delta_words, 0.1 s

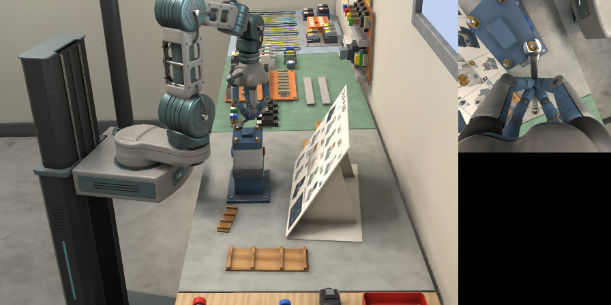R 28 718 1714, 0 100 -1, -15 0 99, 9, tips 0 -14 158, 11 0 158, 0 13 158, -13 0 158. Base. Camera 1713, -2 44 90, 100 5 0

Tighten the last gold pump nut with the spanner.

R right 7 up 1 near 6 cw 7 close 9t500514492i476500485m500478486r523500486
